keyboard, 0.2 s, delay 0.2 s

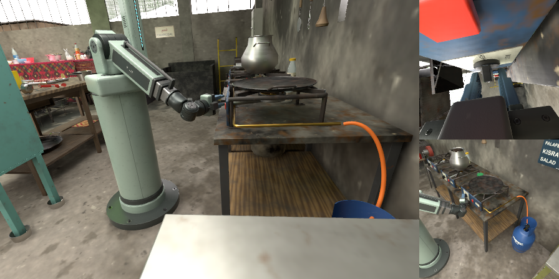R 42 234 1031, 66 -2 75, 0 100 2, 30. Camera 954, -3 39 92, 100 6 0

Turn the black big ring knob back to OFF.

> x17
